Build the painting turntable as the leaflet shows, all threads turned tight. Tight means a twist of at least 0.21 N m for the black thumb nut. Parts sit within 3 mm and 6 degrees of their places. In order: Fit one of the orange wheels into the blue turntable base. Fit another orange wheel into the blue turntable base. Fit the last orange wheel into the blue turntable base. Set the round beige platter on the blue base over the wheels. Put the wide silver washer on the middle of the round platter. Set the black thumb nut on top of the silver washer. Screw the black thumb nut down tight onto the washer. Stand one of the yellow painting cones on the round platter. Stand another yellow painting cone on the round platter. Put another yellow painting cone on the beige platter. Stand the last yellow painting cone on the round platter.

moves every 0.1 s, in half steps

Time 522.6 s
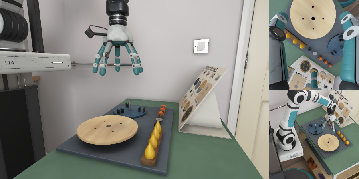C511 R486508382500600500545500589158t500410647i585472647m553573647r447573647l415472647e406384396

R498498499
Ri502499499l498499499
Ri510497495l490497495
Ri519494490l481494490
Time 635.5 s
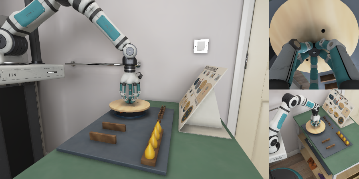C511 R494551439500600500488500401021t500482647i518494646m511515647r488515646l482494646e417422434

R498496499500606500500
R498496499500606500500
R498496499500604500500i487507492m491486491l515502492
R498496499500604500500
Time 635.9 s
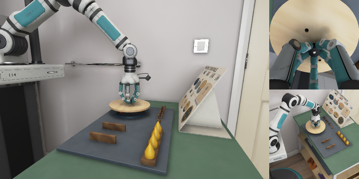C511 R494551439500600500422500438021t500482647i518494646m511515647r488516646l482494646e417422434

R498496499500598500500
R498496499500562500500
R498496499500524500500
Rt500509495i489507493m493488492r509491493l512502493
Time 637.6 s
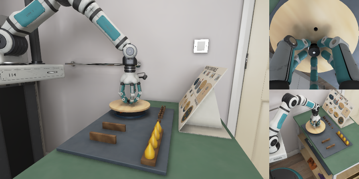C511 R494551439500600500473500404036t500474647i524492647m516521647r484521647l476492646e417422434

R497496498500392500500
R498496499500392500500m499500500
R500498500500392500500
R498498499500392500500
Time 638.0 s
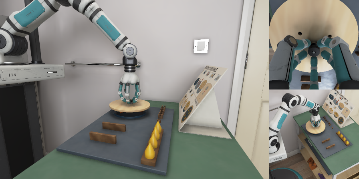C511 R494551439500600500551500414035t500474647i524492647m515521647r485521647l476492646e417422434

R498498499500392500500
R497498498500392500500
R497498498500392500500
R497498501501394498500
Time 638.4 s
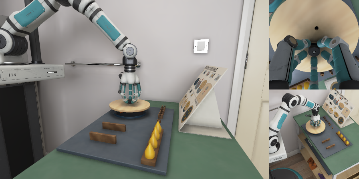C511 R494551438500600500597500476035t500474647i524492647m515521647r485521647l476492646e417422434

R497498501501394498500
R498496499500392500500
R498496499500392500500
R498498499500392500500
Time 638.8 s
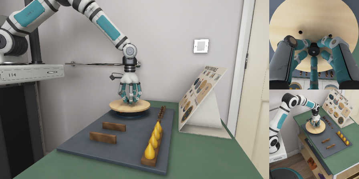C511 R494551439500600501585500553035t500474647i524492647m515521647r485521647l476492646e417422434

R497498498498392499500
R498498499498392499500
R497498501500392500500
R498498499500392500500
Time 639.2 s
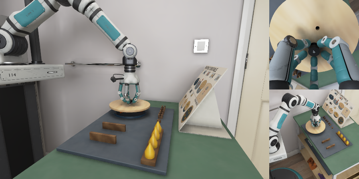C511 R494551439500600500520500598035t500474647i524492647m515521647r485521647l476492646e417422434

R498498499500392500500
R498498499500392500500
R497498501500392500500
R496498500500392500500
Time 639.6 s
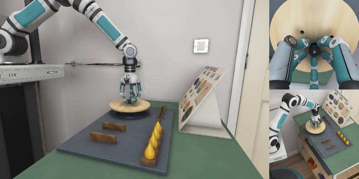C511 R494551439500600500444500583035t500474647i524492647m515521647r485521647l476492646e417422434

R497496498500392500500
R498496499501392498500
R498498499501400498500
R497498498500438500500
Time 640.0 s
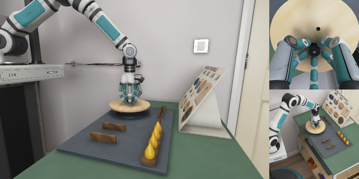C511 R494551439500600500403500523035t500474647i524492647m515521647r485521647l476492646e417422434

R498498499500478500500
hold
hold
Rt500502500i498501500m499498500r501498500l501500500
R497498498500504500500t500505500i495502500m497496500r503496500l504501500
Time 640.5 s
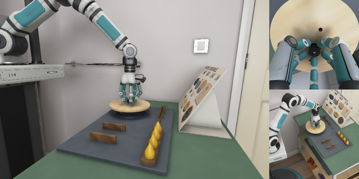C511 R494551439500600500402500519033t500475647i523492647m514520647r485520647l476492646e417422434

R498498499500512500500t500505500i495502500m497496500r503496500
R498496499500522500500t500505500i495502500m497496500r503496500l504501500
R497496501500536500500t500505500i494502500m497495500r504496500l504501500
R497498501500550500500t500505500i497501500m500500499r501499500l504501501
